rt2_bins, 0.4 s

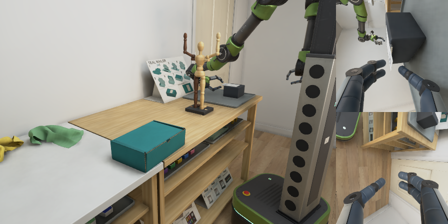R 262 -418 103, 59 31 -74, 66 35 67, 27, tips 0 -23 145, 12 22 147, -12 22 146. L 548 10 83, -49 -86 -15, 20 6 -98, 26, tips 0 22 146, 12 -21 147, -12 -21 146. Base. Camera -579 1270 436, 77 -54 -32, -58 -82 -1

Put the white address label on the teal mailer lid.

0 128 128 128 128 128 128 200 128 128 128 128 128 128 128 128 128 121 117 128 128 128 128 202 128 128 128 128 128 128 128 128 128 128 128 128
